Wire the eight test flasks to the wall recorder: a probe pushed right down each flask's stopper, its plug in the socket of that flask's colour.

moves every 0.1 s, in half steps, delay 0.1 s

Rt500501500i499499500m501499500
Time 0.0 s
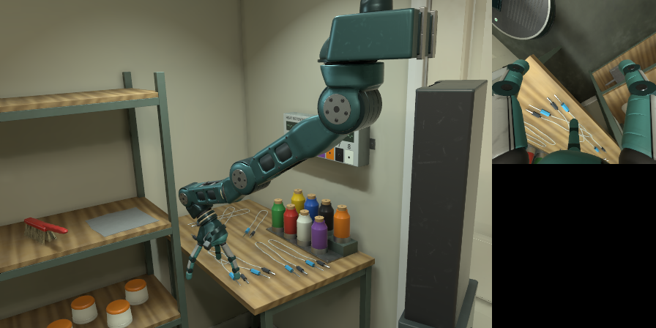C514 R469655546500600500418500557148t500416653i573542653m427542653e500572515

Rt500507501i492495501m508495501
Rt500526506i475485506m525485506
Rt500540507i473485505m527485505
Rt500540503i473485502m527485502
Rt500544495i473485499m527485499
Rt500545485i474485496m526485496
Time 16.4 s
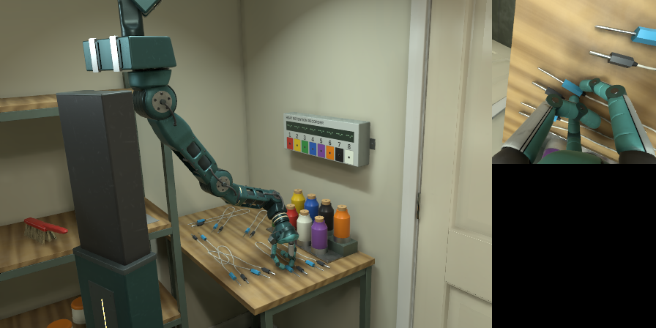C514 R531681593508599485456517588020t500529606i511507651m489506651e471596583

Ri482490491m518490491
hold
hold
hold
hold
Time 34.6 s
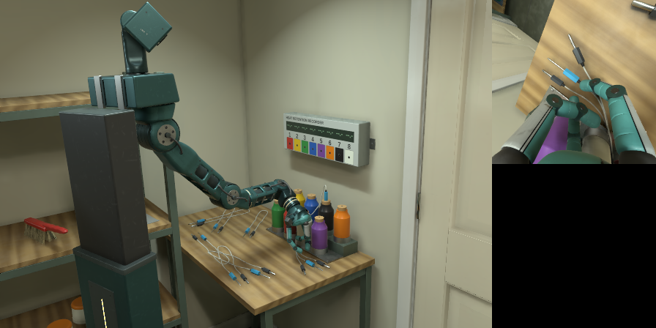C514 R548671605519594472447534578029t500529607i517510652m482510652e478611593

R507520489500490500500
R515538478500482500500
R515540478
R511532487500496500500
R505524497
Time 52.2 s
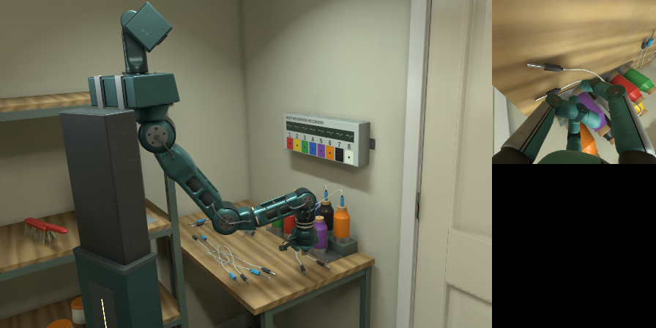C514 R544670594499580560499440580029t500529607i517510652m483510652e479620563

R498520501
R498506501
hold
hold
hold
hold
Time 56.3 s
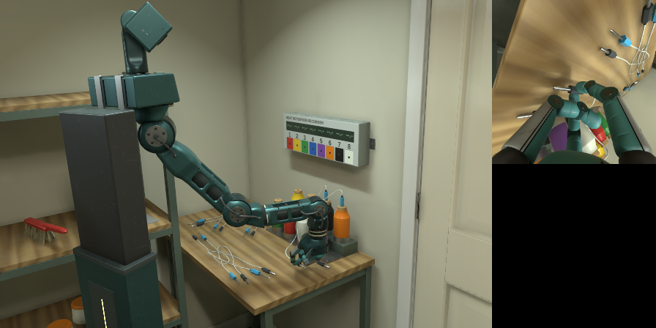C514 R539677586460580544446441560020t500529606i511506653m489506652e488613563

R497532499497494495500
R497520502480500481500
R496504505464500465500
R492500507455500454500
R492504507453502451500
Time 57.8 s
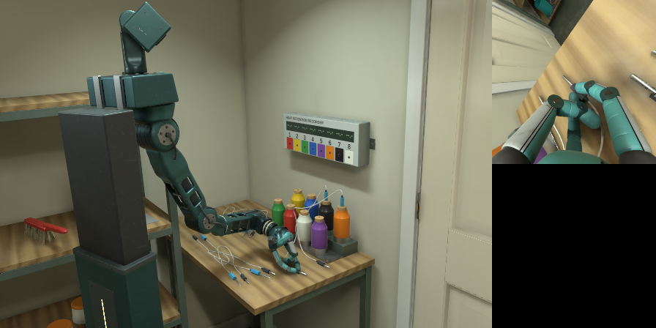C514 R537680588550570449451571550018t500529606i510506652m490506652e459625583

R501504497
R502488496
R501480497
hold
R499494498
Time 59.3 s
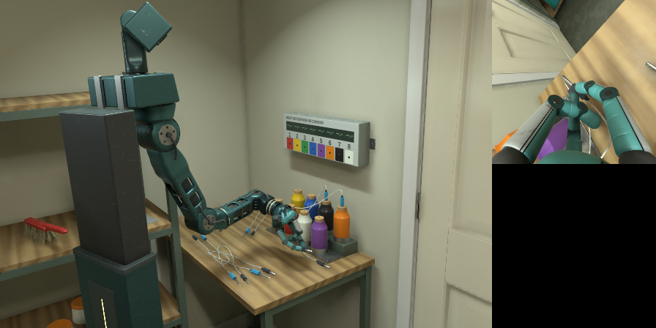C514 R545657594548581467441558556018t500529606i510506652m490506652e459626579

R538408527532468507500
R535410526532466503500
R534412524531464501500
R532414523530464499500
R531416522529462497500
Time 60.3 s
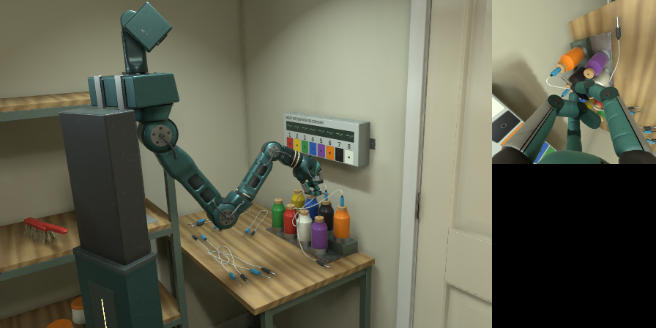C514 R562611609543580543410534527018t500529606i510506652m490506652e480618572

R518424520524458493500
R519426521524456493500
R517428525526456492500
R516436528527458494500
R526458529520470498500
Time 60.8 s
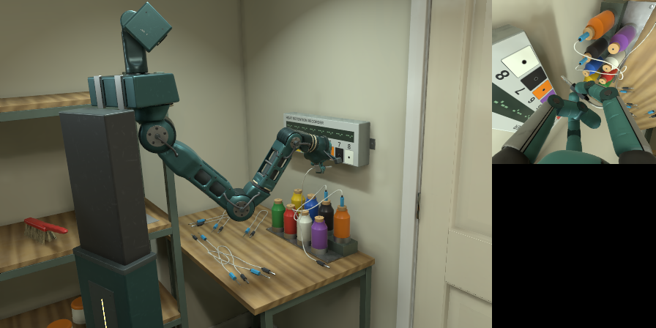C514 R567590615525565572408538498018t500529606i510506652m490506652e493608565

R538482531512484500500
R533500534
R522508534
R510506522
R502502508
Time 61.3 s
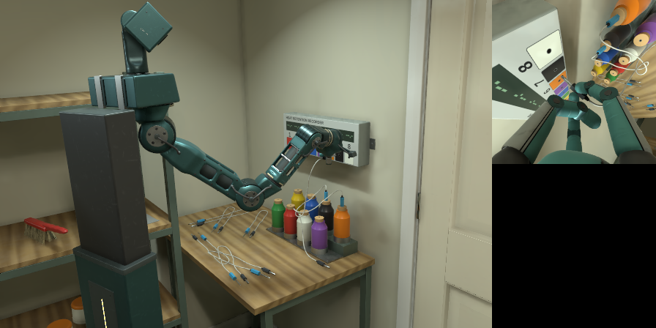C514 R574588623517559579408539490018t500529606i510506652m490506652e498602567

hold
R499500498502500499500
hold
hold
hold
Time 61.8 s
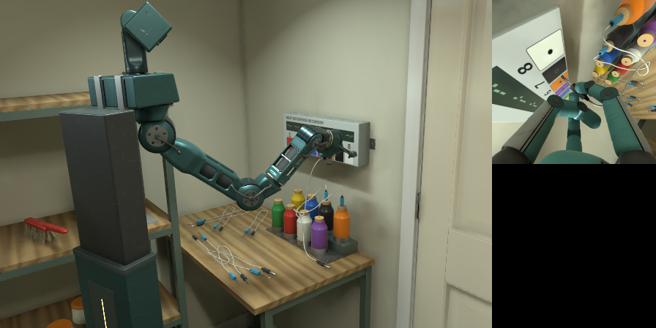C514 R574588624517558579409539491018t500529606i510506652m490506652e498603567

hold
hold
R512500500
R523500503499500503500
R519500510
R508502518
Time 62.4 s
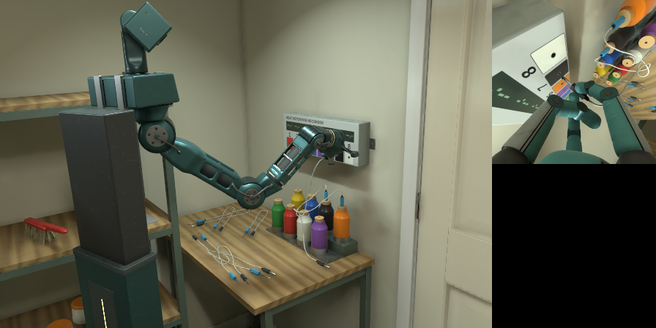C514 R577588624516559579408538491018t500529606i510506652m490506652e500600568

R504502516
R509500511
R511500507
R510500506
R513500506
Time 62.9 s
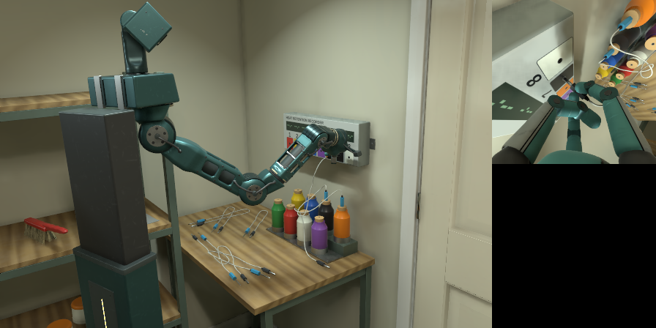C514 R579588627516559579408538491018t500529606i510506652m490506652e501598569

R514498508
R511500507
R506502506
hold
hold
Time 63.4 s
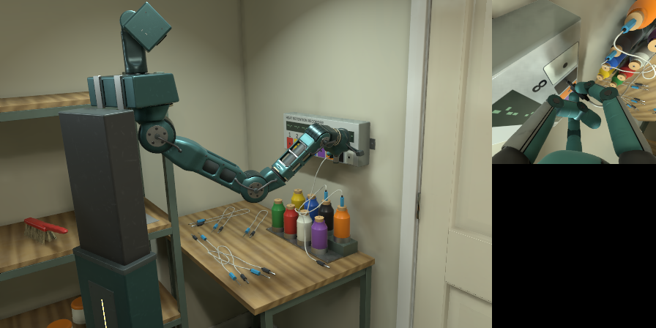C514 R581588628516559579408538490018t500529606i510506652m490506652e502597570

hold
hold
Ri500500498m500500498
Ri511506499m489506499
hold
Ri511506498m488507499
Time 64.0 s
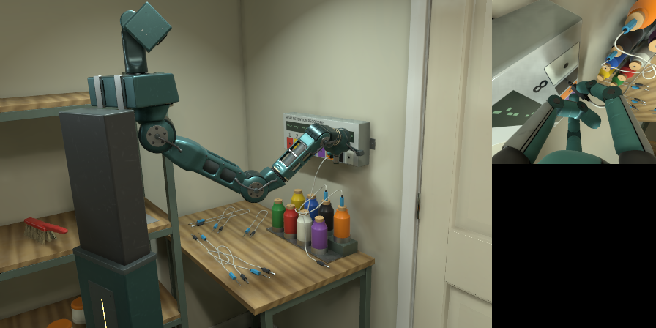C514 R581588628516559579408538491029t500529606i517510651m483510651e502597570

R500500500i504502501m497502501
Rt500500501i499499502m502499502
Ri496498502
Rm504498501
hold
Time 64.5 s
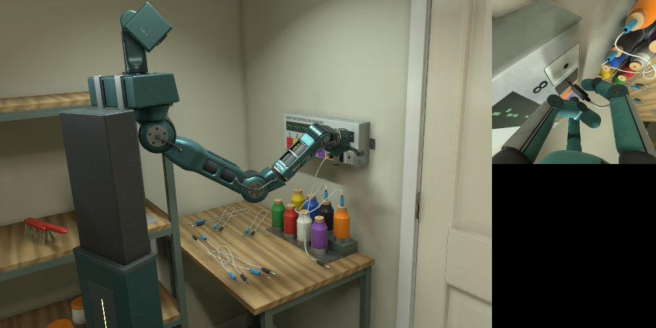C514 R581588628516559579408538491031t500529607i518510652m482511653e502597570

hold
R490500494
R481500490
R479502487
R480502489
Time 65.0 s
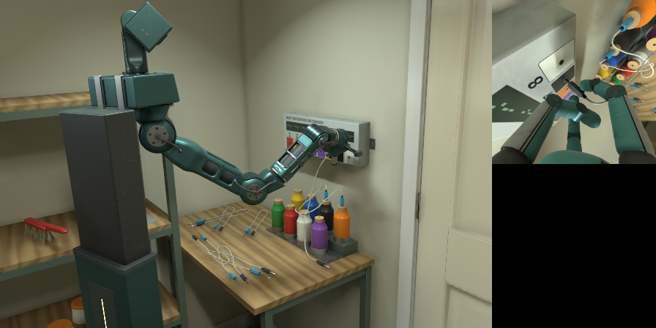C514 R578588627517559579408538491029t500529607i517510652m483510653e500599569

R480504493
R483506498
R489504501
hold
hold
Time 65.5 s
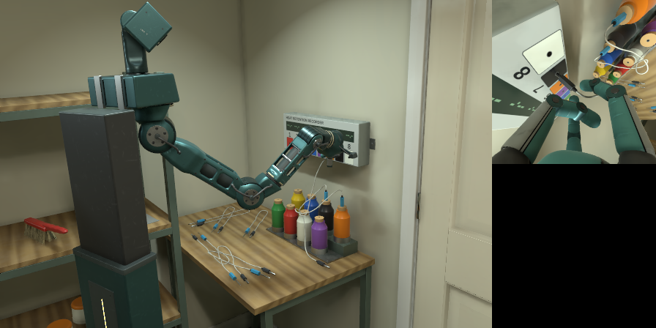C514 R575589626516559579408538491029t500529607i517510652m483510653e498602568

hold
Ri491495500m508495500
Ri483490494m518490493
Ri483490493
Ri488493493
Ri482490487m517490488
Ri480489485m519489486
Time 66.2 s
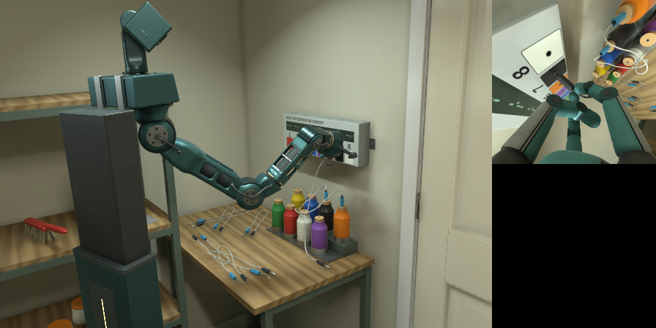C514 R575589626516559579408538491015t500529607i508505651m492505651e498602568

Rt500500499i481489486
hold
Rm517490488
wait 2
R507500505
R514500508
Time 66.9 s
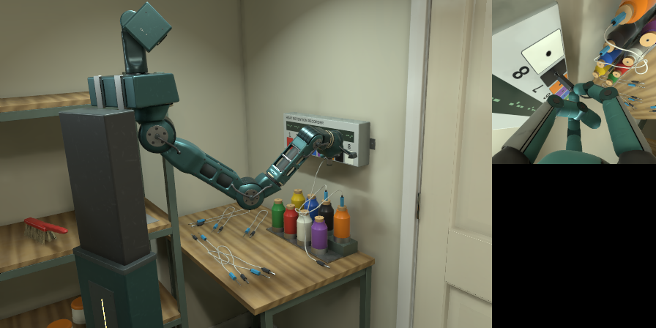C514 R575589626516559579408538491014t500529606i508504650m493504650e498602568

R519500512
R523502517
R527502519
R530504520
R531504522
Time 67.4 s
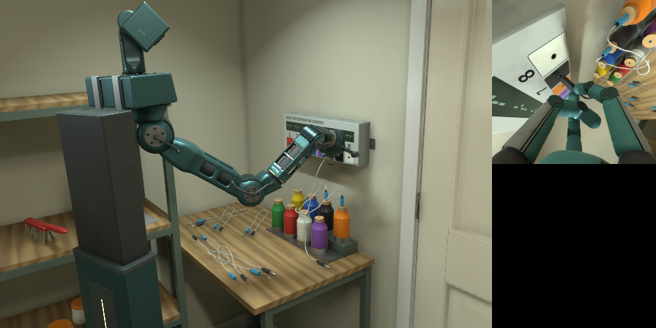C514 R578589627516559579408538490015t500529606i508505650m492504650e500599570

R525502520
R521502516
R522502518
hold
hold
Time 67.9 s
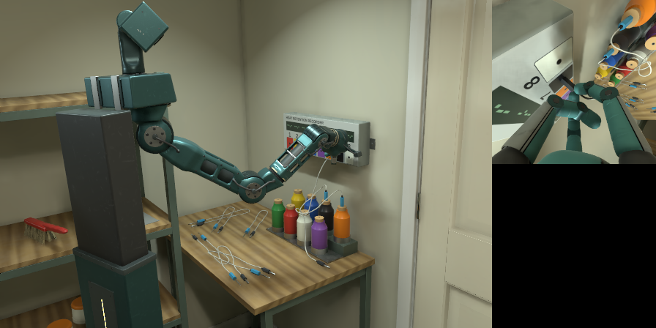C514 R579589628515559579408537490015t500529606i508505650m492504650e501598570

R507502508
R493502500
R493504500
hold
hold
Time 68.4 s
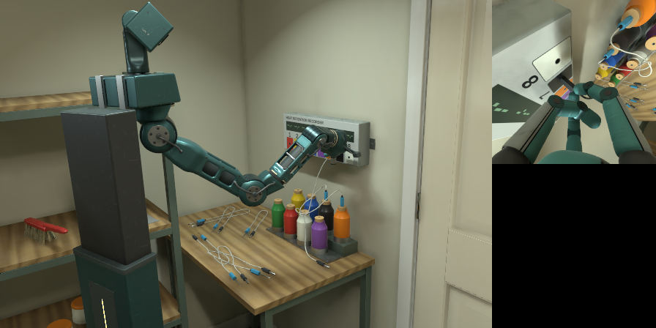C514 R578589628516559579408538491014t500529606i507504650m493504650e500600569

hold
Ri498499497m500500497
Ri511506499m489506499
hold
R496500500i511506498m489506498
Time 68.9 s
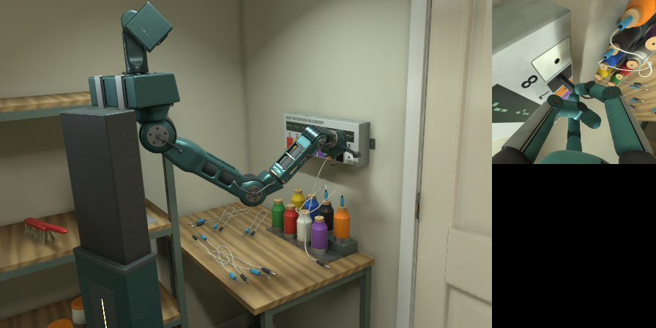C514 R578589628516559579408538491024t500529606i514508648m486508649e500600569

Ri507504502m493504502
Ri502501503m499501503
Ri499499504m501499504
Rm503498502
hold
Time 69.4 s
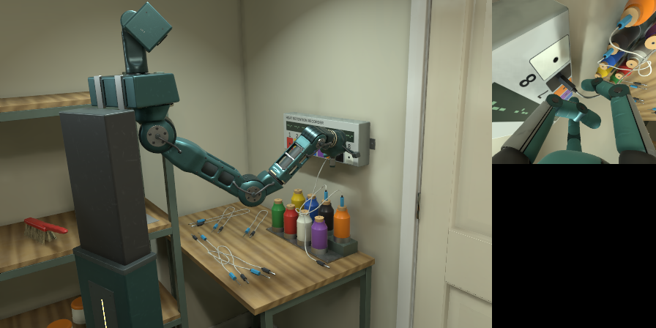C514 R578589628516559579408538491031t500529606i518510652m482510652e499600569

hold
hold
R500490488
R498482476
R495472464
R487470457
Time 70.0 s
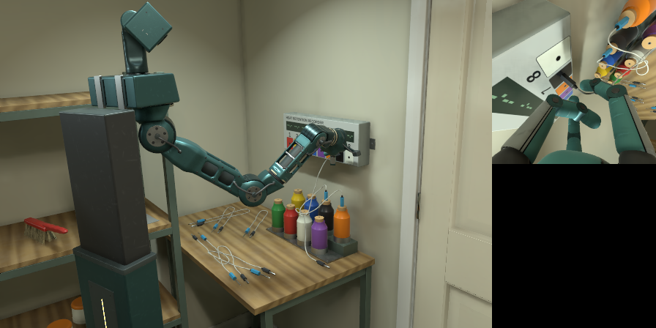C514 R577586623516559579408538491030t500529606i518510652m483510652e500599567

R463474452
R442484455
R455494473
R481498490
hold
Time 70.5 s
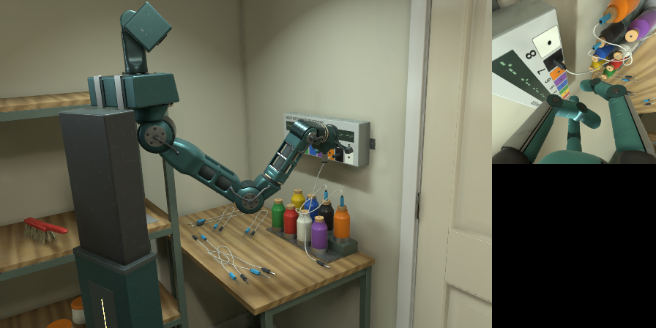C514 R568582614517559579408539491029t500529606i518510652m483510652e498603562

hold
hold
hold
R506512494497504506500
R515526487494510513500
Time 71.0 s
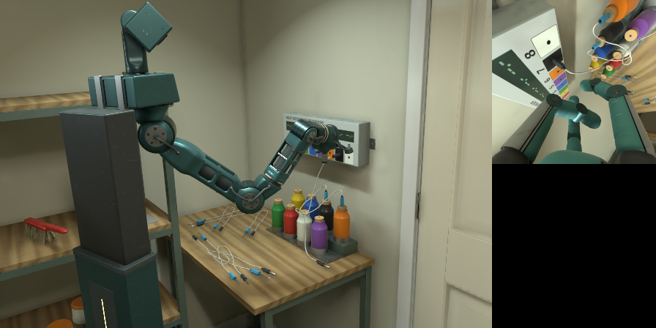C514 R569583614516560579407536491030t500529606i518510652m483510652e498603562

R526542481490516519500
R530556480488520528500
R526568485485524534500
R518574492483526535500
R510570497484522532500
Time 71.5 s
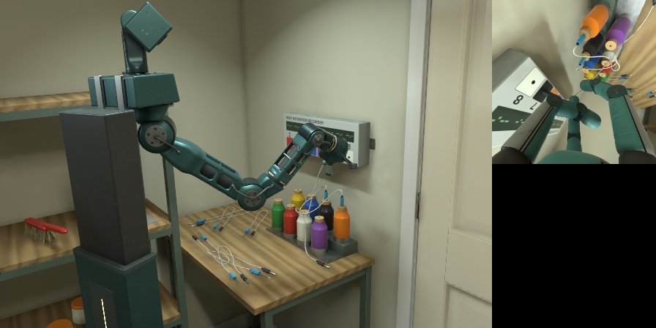C514 R575599609513572568401511507030t500529606i518510652m483510652e500601564

R505560501487518530500
R503544501492516523500
R500530500495512515500
R500516500496506509500
hold
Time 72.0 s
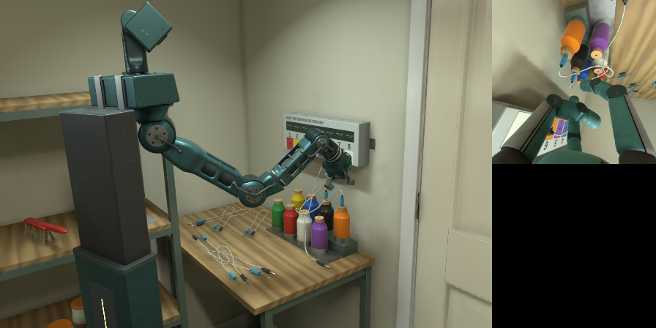C514 R576610609506578562402493519030t500529606i518510652m483510652e500600567

R500500500
hold
R500502500
R500510500e500510500
R500524500e500526500
R500540500e500540500
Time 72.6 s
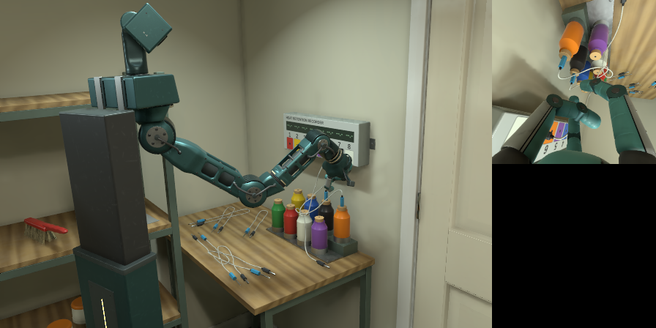C514 R576613609506578562402493519029t500529606i518510652m483510652e500602567

R500550500e497548499
R500556500e495550499
R500550500e497546499
R500540500e500542500
R500536500e500542500
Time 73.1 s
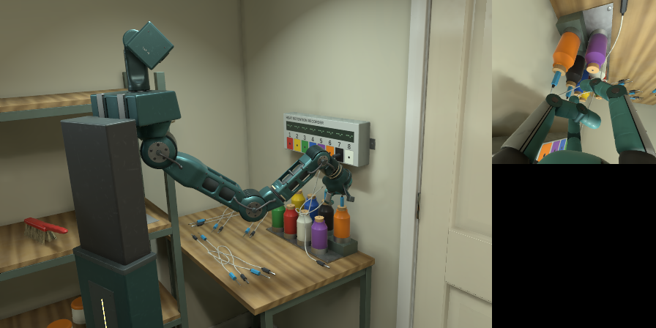C514 R576626609506578562402493519030t500529606i518510652m483510652e500614567

R500530500e503538501
R500516500e503524501
hold
hold
hold
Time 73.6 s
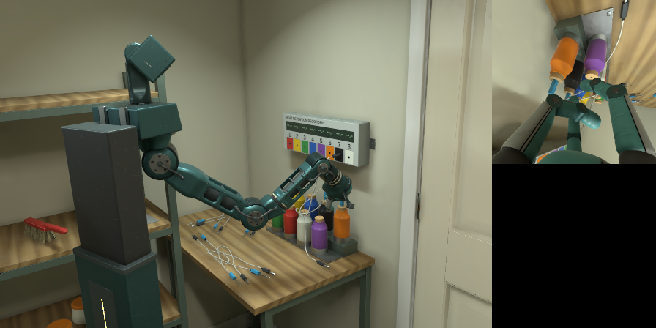C514 R576630609506578562402493519030t500529606i518510652m483510652e501619567

hold
R492516498497504506500
R485532495492510514500
R478548490488516523500
R471560486485522527500
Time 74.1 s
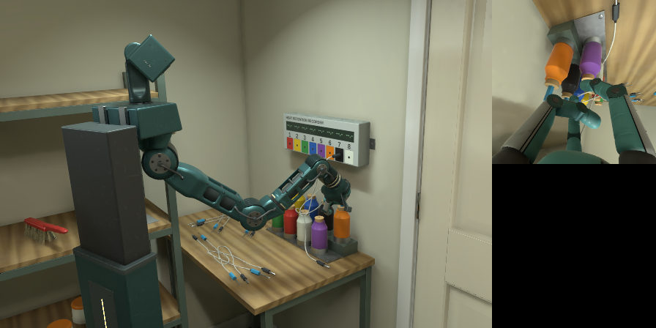C514 R573636608502582558405485526030t500529606i518510652m483510652e499620568

R467570487483526531500
R466574485480530534500
R468576484479532535500
R469574486475534533500
R472570488470534529500
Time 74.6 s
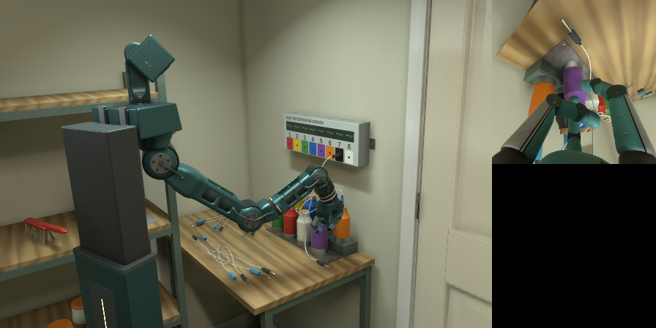C514 R564656603490590543424465555029t500529606i518510652m483510652e497623572

R477564492466534524500
R483552498465530515500
R488540502469522506500
R494534501479514500500
R496532500491506501500
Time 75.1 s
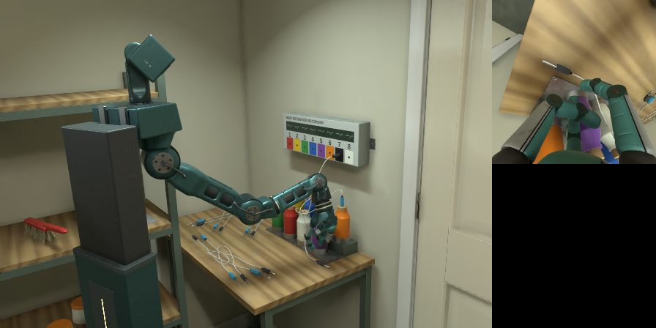C514 R560669602487597521445475579030t500529606i518510652m483510652e497620580

R497520499
hold
hold
R500500500
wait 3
R505510493
